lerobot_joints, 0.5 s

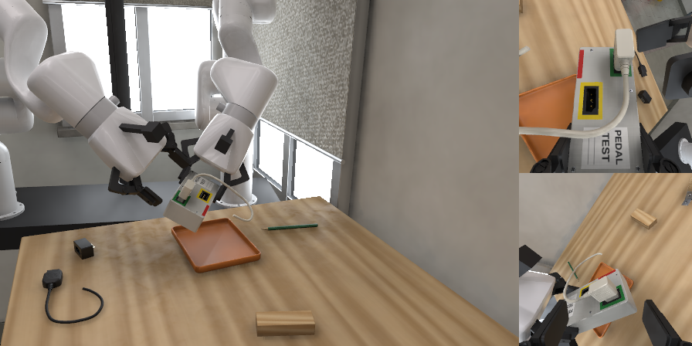R joints 23 18 19 106 52 32 -40, 515 139 182, 8 72 -69, 67 -56 -49, 89. L joints 7 -26 2 156 56 35 -43, 433 203 137, 33 -53 -78, -24 -85 47, 70. Camera 1292 151 463, -93 19 -33, 19 98 3
{"right_j1.pos": 23.1, "right_j2.pos": 18.0, "right_j3.pos": 19.0, "right_j4.pos": 106.3, "right_j5.pos": 51.9, "right_j6.pos": 31.6, "right_j7.pos": -40.1, "right_grip.pos": 100, "left_j1.pos": 7.0, "left_j2.pos": -26.1, "left_j3.pos": 2.4, "left_j4.pos": 156.3, "left_j5.pos": 56.1, "left_j6.pos": 35.5, "left_j7.pos": -42.6, "left_grip.pos": 78}

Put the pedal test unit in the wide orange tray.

{"right_j1.pos": 18.6, "right_j2.pos": 17.6, "right_j3.pos": 24.3, "right_j4.pos": 112.6, "right_j5.pos": 89.8, "right_j6.pos": 25.6, "right_j7.pos": -32.0, "right_grip.pos": 100, "left_j1.pos": 7.0, "left_j2.pos": -26.3, "left_j3.pos": 2.4, "left_j4.pos": 156.4, "left_j5.pos": 56.3, "left_j6.pos": 35.4, "left_j7.pos": -42.8, "left_grip.pos": 67}
